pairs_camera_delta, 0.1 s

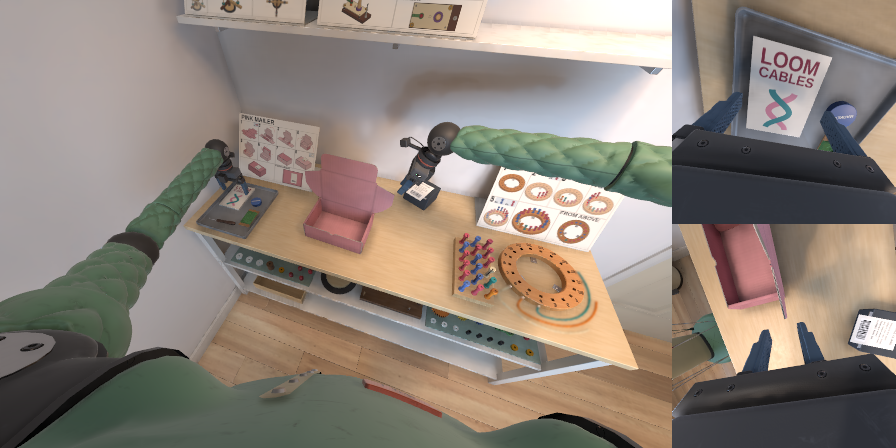R 233 -129 810, -32 50 80, 38 -70 60, 37. L -474 -162 1090, 0 63 78, 96 22 -19, 110. Head 8 50. Camera 800, 0 -63 -78

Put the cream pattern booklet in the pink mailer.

R: position x=+0 y=+0 z=+0 | L: position x=-2 y=+5 z=+7 rotation rx=-1.1 ry=+1.6 rz=-1.3
